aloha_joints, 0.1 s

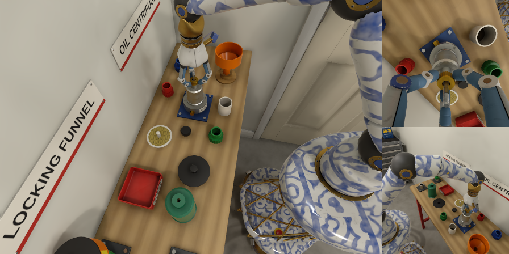R joints 45 33 10 82 -6 65 -134, 472 -321 151, 0 0 -100, -18 98 0, 27, tips 0 -20 146, 19 11 146, -19 11 146. Torso joints 524. Base. Camera 474 164 665, 3 -51 -86, -100 4 -6
[0.785, 0.579, 0.182, 1.435, -0.112, 1.133, -2.334, 0.19, 0.000, -0.020, 0.146, 0.019, 0.011, 0.146, -0.019, 0.011, 0.146, 0.524, 0.000, 0.000, 0.000]

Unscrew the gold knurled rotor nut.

[0.730, 0.578, 0.100, 1.435, -0.059, 1.131, -2.063, 0.22, 0.000, -0.025, 0.146, 0.022, 0.012, 0.146, -0.022, 0.013, 0.146, 0.524, 0.000, 0.000, 0.000]
